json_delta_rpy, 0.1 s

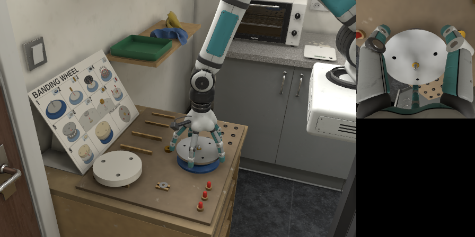R 466 100 910, 0 0 -100, 0 -100 0, 158, tips 0 -88 147, 83 -27 146, 52 71 147, -51 70 147, -84 -27 147. Base. Camera 231 990 1562, 28 -81 -51, -94 -34 2

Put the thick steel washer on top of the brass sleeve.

{"arm": {"position": {"x": 1.1, "y": 2.8, "z": 9.6}}}
